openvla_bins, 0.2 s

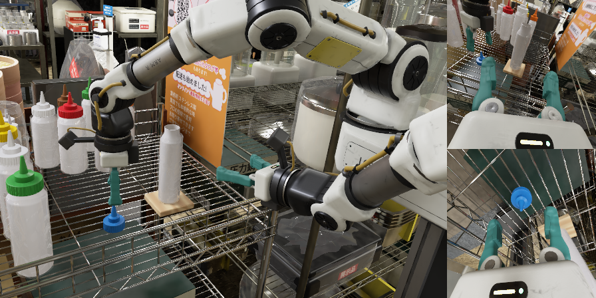R -213 78 786, -9 91 40, -27 -41 87, 63. L 29 34 712, -71 -24 67, 71 -22 67, 72. Camera 500, 9 -91 -41

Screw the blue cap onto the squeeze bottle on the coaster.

127 132 130 128 128 128 225 127 132 130 128 128 128 255
